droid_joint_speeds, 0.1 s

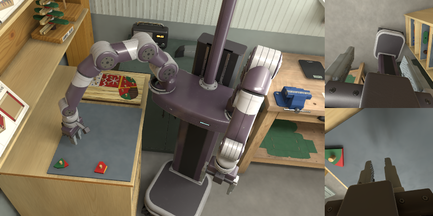R joints 37 39 39 70 -1 32 48, 405 -454 77, -1 -1 -100, -99 -11 1, 25. L joints 3 19 8 119 0 33 -3, 395 207 235, 0 0 -100, 0 -100 0, 94. Torso joints 869. Base. Camera 950 193 1127, -64 -27 -72, -45 89 7

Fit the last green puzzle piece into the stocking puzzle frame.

[-0.26, 0.85, -0.64, -0.91, 0.04, 0.77, 0.32, 0.74, 0.00, -0.01, 0.00, 0.01, 0.00, 0.00, 0.00, 0.00, 0.000, 0.000, 0.000, 0.00]
